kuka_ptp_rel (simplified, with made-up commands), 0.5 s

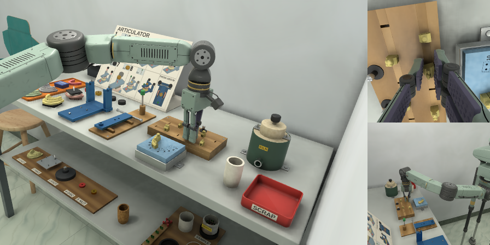R joints 5 104 91 74 76 93 36, 669 -415 54, 0 0 -100, -91 42 0, 15. Torso joints 614. Base. Camera -88 -561 461, 88 20 -43, 27 -96 10

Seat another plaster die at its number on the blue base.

PTP_REL {A1 -5.35, A2 5.29, A3 -3.76, A4 9.84, A5 -5.14, A6 1.44, A7 -19.04}
GRIP(8.1)
